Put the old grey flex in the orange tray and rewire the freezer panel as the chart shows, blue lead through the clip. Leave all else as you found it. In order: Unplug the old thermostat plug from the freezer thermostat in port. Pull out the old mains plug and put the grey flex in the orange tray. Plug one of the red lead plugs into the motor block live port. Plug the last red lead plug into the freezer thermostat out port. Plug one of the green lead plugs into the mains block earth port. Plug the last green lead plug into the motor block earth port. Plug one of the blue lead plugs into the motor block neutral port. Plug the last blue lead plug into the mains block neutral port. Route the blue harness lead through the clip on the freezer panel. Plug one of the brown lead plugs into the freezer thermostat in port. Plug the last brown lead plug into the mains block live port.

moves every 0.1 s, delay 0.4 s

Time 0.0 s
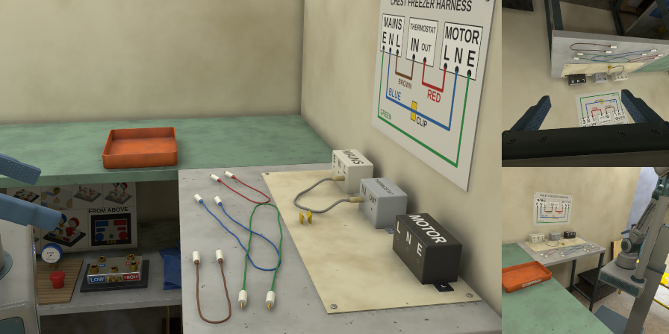C518 R445554387571553547449491586110e366467415

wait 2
R503503498497498502500
R507507496492494504500
R512511494487490507500
R518514492482485509500
R524516490477481510500
R533517488472476510500
R543516489468472509500
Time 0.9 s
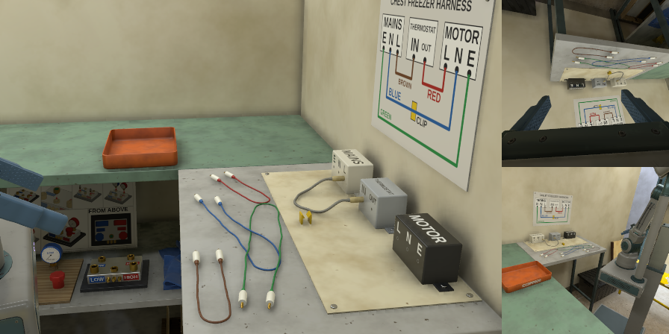C518 R448556386564561547443497582110e370466415

R554515493465467508500
R567512500464462506500
R580510511463458503500
R591509527464455499500
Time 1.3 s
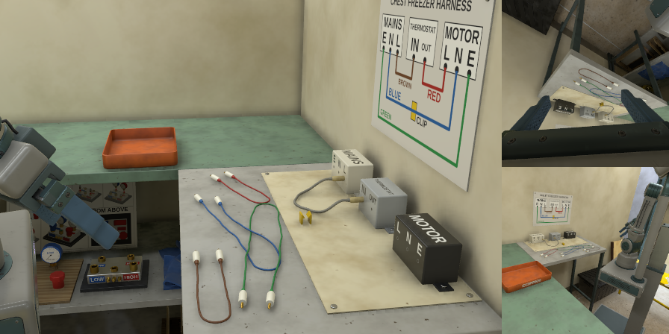C518 R458562382544581539422512562110e383464414

R597509548466453496500
R598509569468451494500
R594511590471450492500
R584514607476451491500
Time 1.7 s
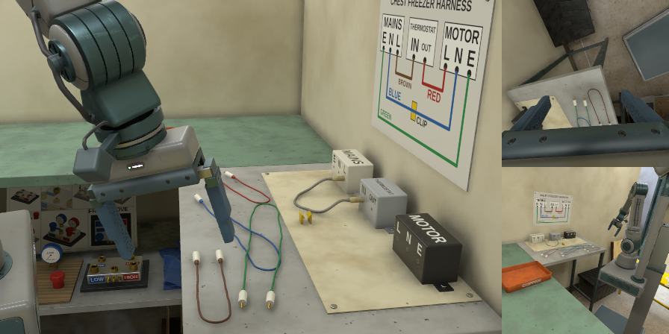C518 R492568386524597507403524491110e412466421

R570517618480453490500
R553519623484456489500
R537520621488460490500
R522519611492466491500
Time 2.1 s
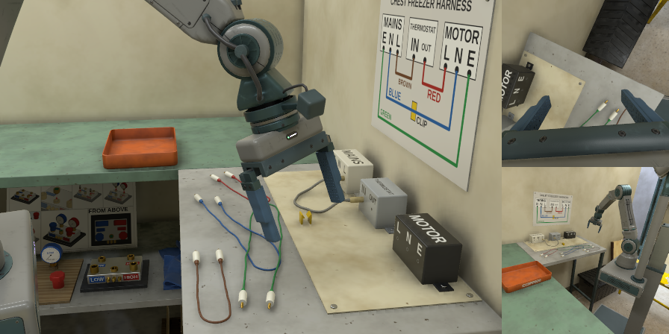C518 R529573421536593488437515424110e432475438

R511517595495472492500
R503514576497478494500
R500509553498484496500
R499505529499491497500
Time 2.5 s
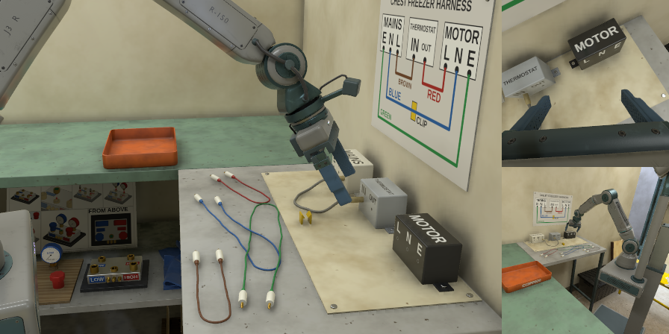C518 R545582470552585498490504401110e440485457

R500501510
hold
hold
R500500499
